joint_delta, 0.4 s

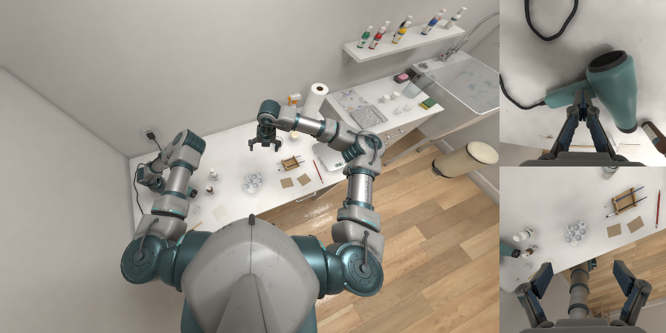R joints 90 24 -82 101 -89 97 -102, 450 -42 343, 0 0 -100, 0 -100 0, 96. L joints 87 -4 128 105 -74 -54 -68, 326 480 65, 0 0 -100, 62 -78 0, 0. Torso joints 439. Base. Head 2 64. Camera 55 4 972, 44 2 -90, 4 -100 0

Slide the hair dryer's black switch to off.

L501498501504500499498500 B500500500
